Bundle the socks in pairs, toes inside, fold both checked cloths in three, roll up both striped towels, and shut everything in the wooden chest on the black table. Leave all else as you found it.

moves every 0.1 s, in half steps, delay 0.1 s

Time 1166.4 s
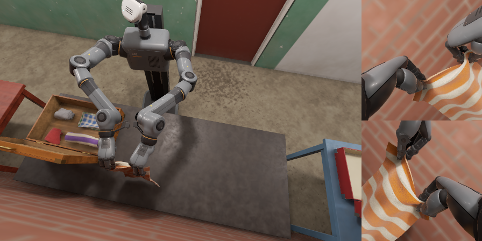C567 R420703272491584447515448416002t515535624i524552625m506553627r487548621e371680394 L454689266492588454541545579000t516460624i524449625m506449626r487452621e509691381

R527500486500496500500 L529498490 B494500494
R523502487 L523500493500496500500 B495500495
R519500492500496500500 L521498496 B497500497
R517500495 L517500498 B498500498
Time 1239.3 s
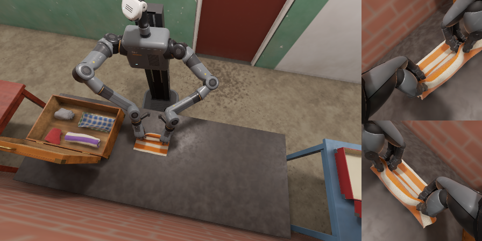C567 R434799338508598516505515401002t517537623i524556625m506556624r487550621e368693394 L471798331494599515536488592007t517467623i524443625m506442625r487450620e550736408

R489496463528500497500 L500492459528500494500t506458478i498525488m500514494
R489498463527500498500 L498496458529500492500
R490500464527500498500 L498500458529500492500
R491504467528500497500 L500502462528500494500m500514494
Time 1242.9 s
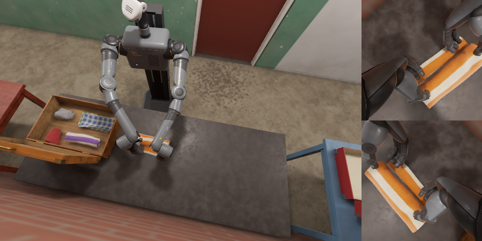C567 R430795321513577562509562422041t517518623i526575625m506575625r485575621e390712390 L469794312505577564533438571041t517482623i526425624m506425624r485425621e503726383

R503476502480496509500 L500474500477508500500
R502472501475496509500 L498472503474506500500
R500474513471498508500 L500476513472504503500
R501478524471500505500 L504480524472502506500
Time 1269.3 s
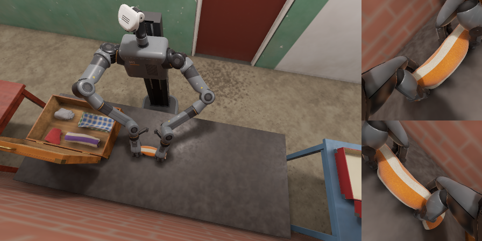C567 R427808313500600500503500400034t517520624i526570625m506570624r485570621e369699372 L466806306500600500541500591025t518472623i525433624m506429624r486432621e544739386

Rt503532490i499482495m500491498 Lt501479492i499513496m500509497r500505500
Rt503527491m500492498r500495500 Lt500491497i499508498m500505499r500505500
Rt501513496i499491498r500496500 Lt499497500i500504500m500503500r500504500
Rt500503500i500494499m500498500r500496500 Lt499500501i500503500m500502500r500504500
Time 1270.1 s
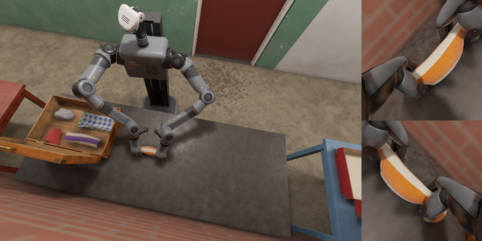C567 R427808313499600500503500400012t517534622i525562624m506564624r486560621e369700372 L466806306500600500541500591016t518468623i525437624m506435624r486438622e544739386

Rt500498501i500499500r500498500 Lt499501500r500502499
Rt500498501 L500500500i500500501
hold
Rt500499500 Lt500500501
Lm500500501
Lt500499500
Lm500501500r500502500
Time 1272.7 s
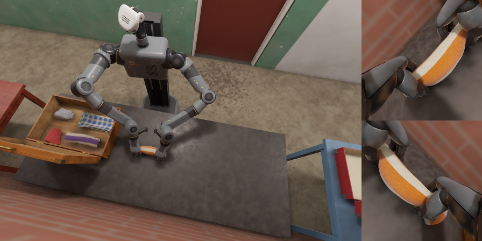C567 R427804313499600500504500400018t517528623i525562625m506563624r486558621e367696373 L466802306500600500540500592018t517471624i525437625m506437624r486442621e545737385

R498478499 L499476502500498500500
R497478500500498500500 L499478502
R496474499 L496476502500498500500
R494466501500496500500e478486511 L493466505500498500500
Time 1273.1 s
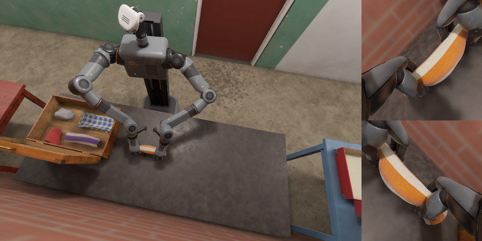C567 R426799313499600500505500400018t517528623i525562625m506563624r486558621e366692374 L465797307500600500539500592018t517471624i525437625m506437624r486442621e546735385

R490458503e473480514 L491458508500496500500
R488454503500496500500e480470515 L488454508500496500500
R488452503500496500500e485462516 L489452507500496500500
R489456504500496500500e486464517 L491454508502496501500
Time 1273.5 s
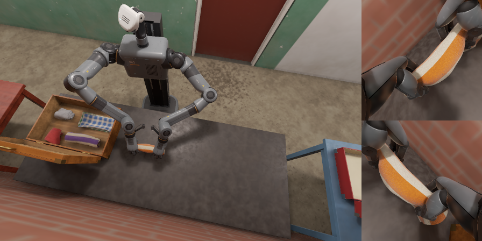C567 R424790313500600500508500400018t517528623i525562625m506563624r486558621e361687377 L463788308500600499537501593018t517471624i525437625m506437624r486442621e546732384

R489454504500496500500e488464518 L489454507502496501500
R488454503500496500500e489460520 L489452507500496500500
R488452503500496500500e489462520 L488452508
R489454504502496501500 L488452508501496498500
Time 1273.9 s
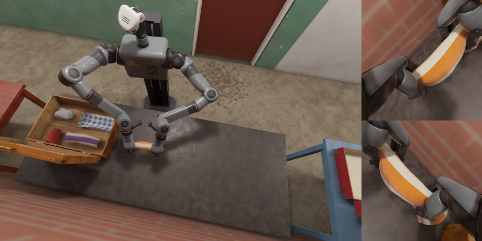C567 R422780314500600499511500401018t517528623i525562625m506563624r486558621e358679382 L461778310499600500534500594018t517471624i525437625m506437624r486442621e546728383

R486454504502496501500 L488454508501496498500
R481460505500496500500e476482524 L483460512500496500500
R475464506500496500500e463494527 L476464514500494500500
R471466508500494500500 L472466516500494500500
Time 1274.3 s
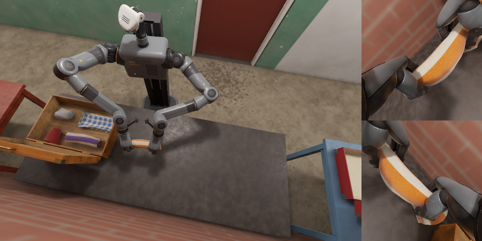C567 R419771315500600500514500401018t517528623i525562625m506563624r486558621e353674387 L458769312500600500531500595018t517471624i525437625m506437624r486442621e545726380

R471466508500494500500 L471464518500494500500
R473466509500494500500 L474466517500494500500
R474466510502494501500e474488530 L475466516500494500500
R474464507502494501500e468494531 L472466516500494500500
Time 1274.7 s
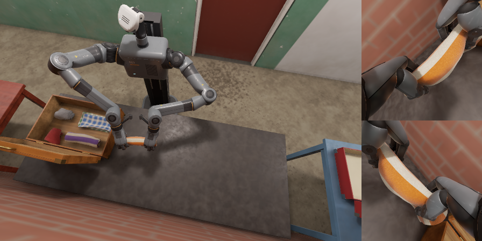C567 R413764317500600500518500402018t517528623i525562625m506563624r486558621e347671393 L452762316500600500527500596018t517471624i525437625m506437624r486442621e541724377

R474468507500494500500 L473468514500494500500
R482482503 L483480509
hold
L503500500
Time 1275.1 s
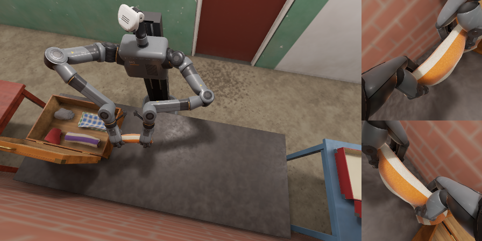C567 R408759318500600500521500402018t517528623i525562625m506563624r486558621e343671397 L447756318500600500524500597018t517471624i525437625m506437624r486442621e538723375

R503500500
hold
hold
R498498503
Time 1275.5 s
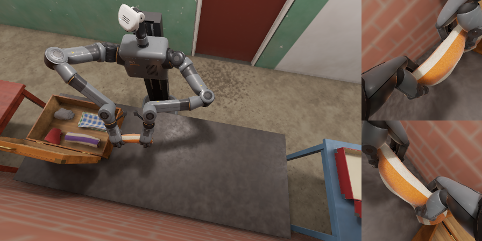C567 R408759318500600500521500402018t517528623i525562625m506563624r486558621e343670397 L448757318500600500524500597018t517471624i525437625m506437624r486442621e539723375

R498498503 L499500502
hold
hold
hold
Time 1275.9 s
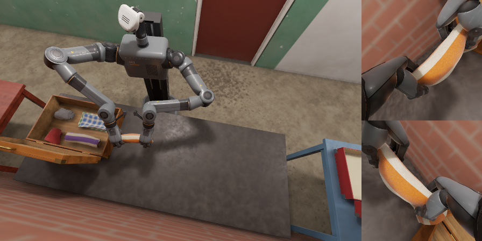C567 R408759318500600500521500402018t517528623i525562625m506563624r486558621e343670398 L447757318500600500524500597018t517471624i525437625m506437624r486442621e538723375

hold
R500500500
B500500498
B500500489
B500500474
R497500500 B500500458
R493500502 L494498501 B500500444
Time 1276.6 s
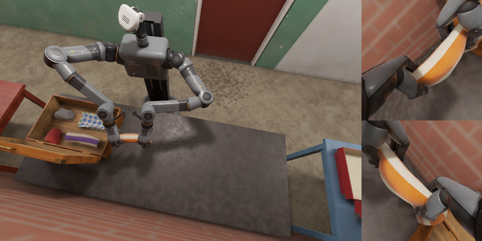C567 R402759320500600500517500401018t517528623i525562625m506563624r486558621e339670404 L441757318499600500528500596018t517471624i525437625m506437624r486442621e533723369

B500500435
B500500429
L499500502 B500500428
B500500429
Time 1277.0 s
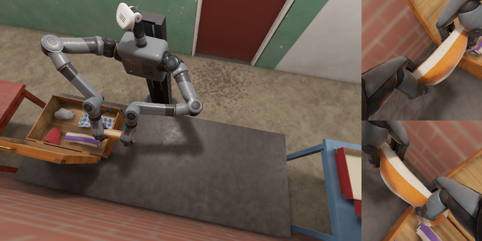C567 R375759331500600500497500400018t517528623i525562625m506563624r486558621e330671427 L413757322500600500546500589018t518471624i525437625m506437624r486442621e512723353

B500500434
B500500444
B500500457
B500500471
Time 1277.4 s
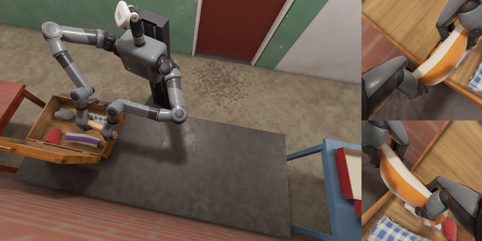C567 R352759346500600500479500402018t517528623i525562625m506563624r486558621e326671448 L388757330500600500562500579018t518471624i525437625m506437624r486443621e492723343

R504498498 L506500499 B500500487
R505498497 L507500498
hold
R501500498
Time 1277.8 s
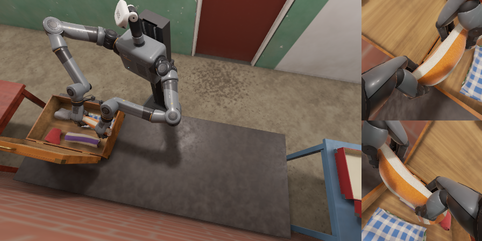C567 R348759350500600500475500403018t517528623i525562625m506563624r486558621e326670450 L383757332500600500565500576018t518471624i525437625m506437624r486443621e490723342

hold
hold
hold
hold
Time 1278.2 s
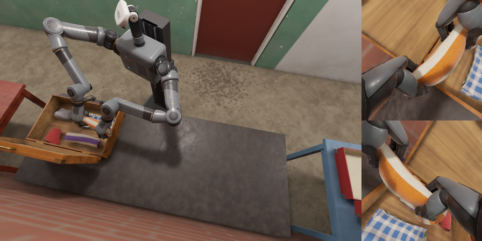C567 R348759350500600500475500403018t517528623i525562625m506563624r486558621e326671450 L384757332500600500565500576018t518471624i525437625m506437624r486443621e490723342

R476502501500494500500 L478502508500496500500
R449504503503490500500e488512518 L455506515501490498500
R433508503503488500500e485518522 L441508520501488498500
R433508503501488498500 L441506520501488498500
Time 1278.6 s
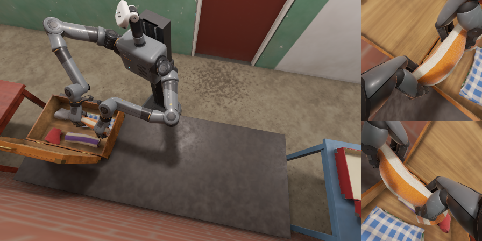C567 R342759350500600501480501402018t517528623i525562625m506563624r486558621e324673453 L378758334500600501561499579018t518471624i525437625m506437624r486443621e481725341

R439506503501488498500 L445506520503488500500
R443504501503488500500e494508508 L448504517503486500500
R442504502503488500500e491516508 L448506517501488498500
R442508502503488500500 L447510519501488498500
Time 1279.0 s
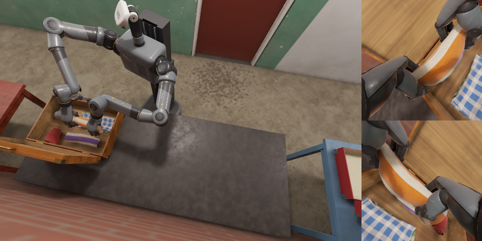C567 R329761350501600503489503401018t517528623i525562625m506563624r486558621e322675455 L366759338501600503553497585017t517471624i525437625m506437624r486443621e466726343

R450522501503492500500 L455522515502490501500
R463534499502494501500 L465534508502494501500
R471542498502494501500 L475542503500496500500
R472542496500494500500 L475542503500494500500
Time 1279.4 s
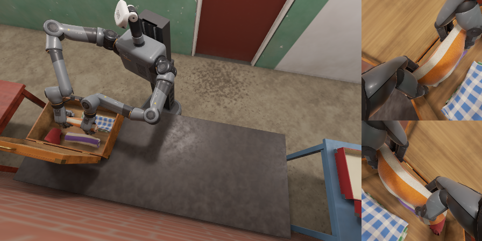C567 R318767351501600504495504400018t517528623i525562625m506563624r486558621e321679453 L356765341501600504548496588017t517471624i525437625m506437624r486443621e457728346

R471540498501494498500 L472542506502494501500e474510513
R470540499 L472540506502496501500
R481538498500498500500 L485538503500498500500
R494534498 L497536500
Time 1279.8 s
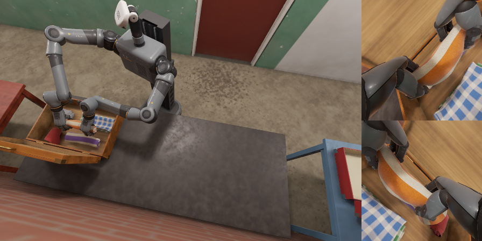C567 R312776350501600505499505400018t517528623i525562625m506563624r486558621e320685450 L351774341501600505545495589017t517471624i525437625m506437624r486443621e452731349

R501532498e502506484 L503534500
R503532500 L501532498
R501532498 L500532500
R500534500 L500534500
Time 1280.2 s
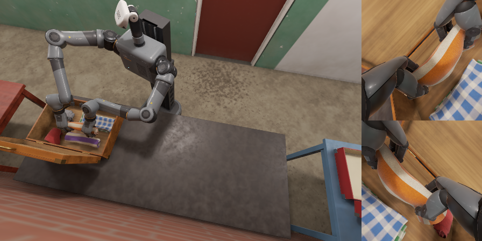C567 R312783350501600505499505400018t517528623i525562625m506563624r486558621e320687446 L351781341501600505545495589017t517471624i525437625m506437624r486443621e453734350

R498534499 L500532500
R500532500 L501530498
R503520500 L501520498
hold
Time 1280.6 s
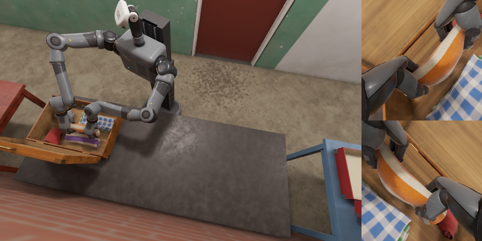C567 R312790350501600505499505400018t517528623i525562625m506563624r486558621e320690444 L351788341501600505545495589017t517471624i525437625m506437624r486443621e453736351

hold
R499498502
hold
hold
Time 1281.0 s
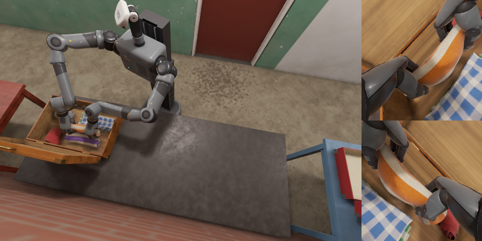C567 R312790350501600505499505400018t517528623i525562625m506563624r486558621e320690444 L351788341501600505545495589017t517471624i525437625m506437624r486443621e453736351

hold
R501500498
L503498500
R501498498
hold
L500500500
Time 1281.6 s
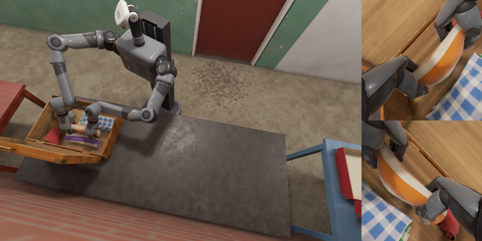C567 R312790349501600505499505400018t517528623i525562625m506563624r486558621e320690444 L351788341501600505545495589017t517471624i525437625m506437624r486443621e453736351

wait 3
R502508501 L500506503
R502514504 L502514504
R501518506 L502518504
R501516506 L501518506
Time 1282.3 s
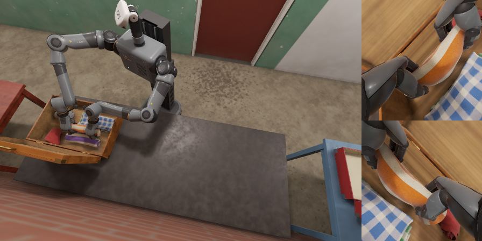C567 R313792350501600505499505400018t517528623i525562625m506563624r486558621e320691444 L351790341501600505545495589017t517471624i525437625m506437624r486443621e453738351

R502514507e494516508 L501516508
R504512511e492516514 L504512511
R502512514 L503510512
R503510512 L503510512
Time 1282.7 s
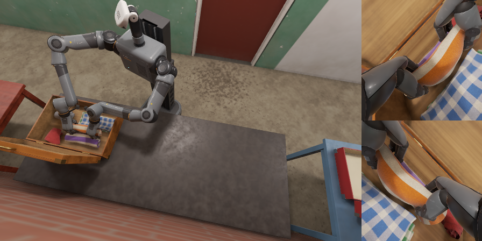C567 R313795352501600505499505400018t517528623i525562625m506563624r486558621e319694446 L351793343501600505545495589017t517471624i525437625m506437624r486443621e453739352

R503512512 L503512512
R503510512 L503512512e500500500
R501510511 L503510512
R501508511 L501506511
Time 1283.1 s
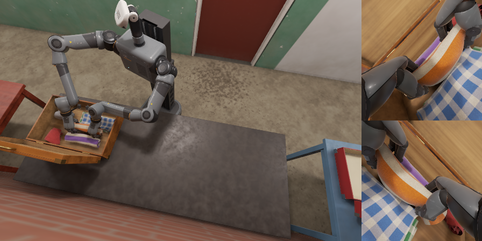C567 R313797354501600505499505400018t517528623i525562625m506563624r486558621e318695448 L352796346501600505545495589017t517471624i525437625m506437624r486443621e453740352

R503508510 L501508511
R503508510 L503508510
R503508510 L503508510
R503506510 L503508510
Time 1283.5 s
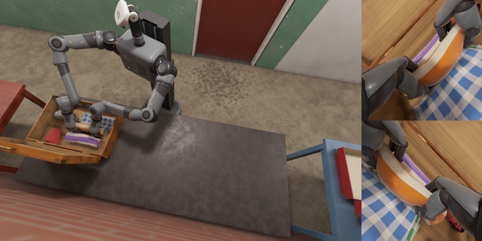C567 R314799356501600505499505400018t517528623i525562625m506563624r486558621e317696449 L352797348501600505545495589017t517471624i525437625m506437624r486443621e453741353

R502504507
hold
hold
hold
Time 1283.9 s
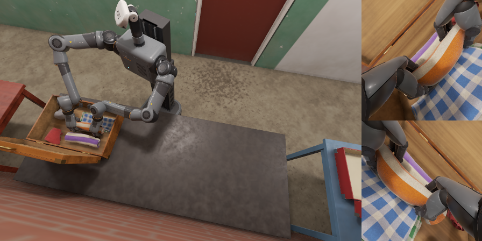C567 R314800358501600505499505400018t517528623i525562625m506563624r486558621e317697450 L352798349501600505545495589017t517471624i525437625m506437624r486443621e453741353

R498498499t499498501i500503500m500503501r500503500 L501498498t500501500i500498500m500498500r500498501
R500496497t499487502i501514501m500514502r499516502 L500496497t499512501i501487501m500486501r499484502
R500494497t499476501i503527500m500522501r497529501 L500494497t500525501i502474501m500478502r497472501
R500494497t500474499i503528499m500523500r497532499 L500492497t500527500i503472500m500476501r497469499
R500494497t500482499m500519499 Li502481499m500481499
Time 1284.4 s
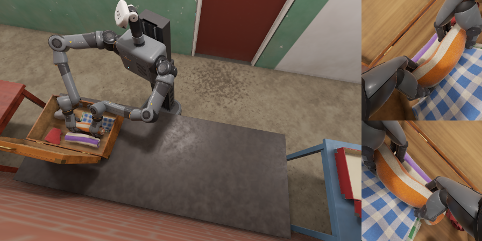C567 R314799357501600505499505400051t516513625i527581626m506579626r485578623e317696450 L352797348501600505545495589050t517487625i527420626m506421626r485423623e453741353

R501494498 L500494497r499488498
R501494498 L500494497t500503499
R500494497 L500494497
Lm500499500
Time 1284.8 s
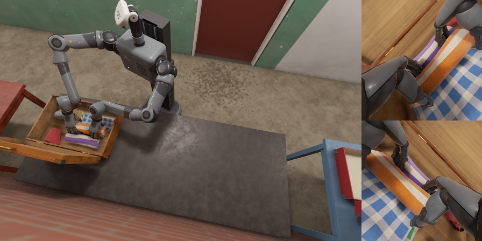C567 R314798357501600505499505400078t516499624i528594624m506594625r483594621e318695450 L352796348501600505545495589077t517500624i528406625m506407625r483406621e453740353

R500496497 L500498497
L500498497
R500498497
L500498500
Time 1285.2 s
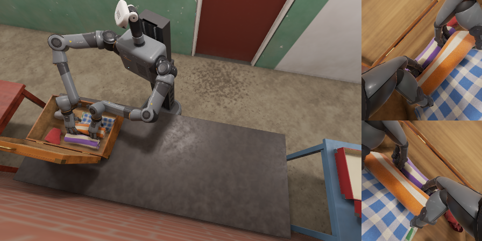C567 R314798356501600505499505400078t516499624i528594624m506594625r483594621e318695449 L352796347501600505545495589078t517500624i528406625m506406625r483406621e453740353

hold
R500498500 L500498500
R500496500
L500498500
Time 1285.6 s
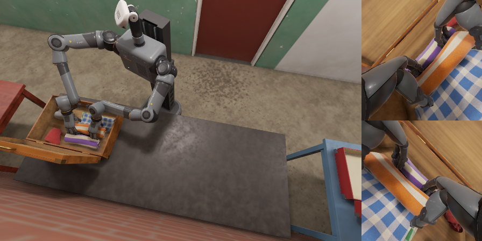C567 R314797356501600505499505400078t516499624i528594624m506594625r483594621e318695449 L352795347501600505545495589078t517500624i528406625m506406625r483406621e453740353

hold
L500498500
R500498500
L500498500
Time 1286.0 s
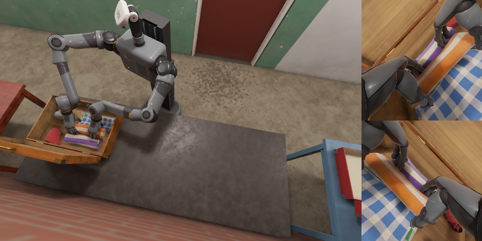C567 R314797356501600505499505400078t516499624i528594624m506594625r483594621e318695449 L352795347501600505545495589078t517500624i528406625m506406625r483406621e453740353

R500496500 L503496500
R502492501 L503490500
R502484501 L500484500
R500476500 L499478502
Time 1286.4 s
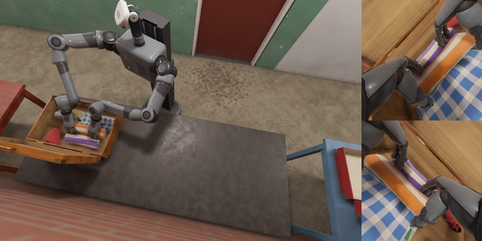C567 R314795356501600505499505400078t516499624i528594624m506594625r483594621e318694450 L352793347501600505545495589078t517500624i528406625m506406625r483406621e453739352

R500472500 L499472502
R502466501e505474504 L500466500
R502460501 L501460498
R501454498 L501454498e497478490
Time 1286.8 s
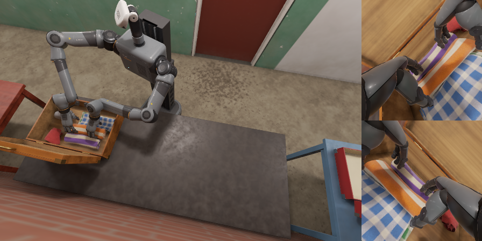C567 R314788356501600505499505400078t516499624i528594624m506594625r483594621e318689451 L352786347501600505545495589078t517500624i528406625m506406625r483406621e453737351

R500450500 L500450500e497474490
R500446500 L499444502e496476492
R500444503 L500444500e496478492
R502446501 L500446500
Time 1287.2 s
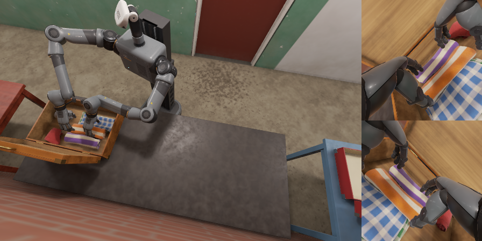C567 R314777356501600505499505400078t516499624i528594624m506594625r483594621e319684455 L352775347501600505545495589078t517500624i528406625m506406625r483406621e453732349

R501452498 L500454500
R501472498 L500472500
R500492500
hold
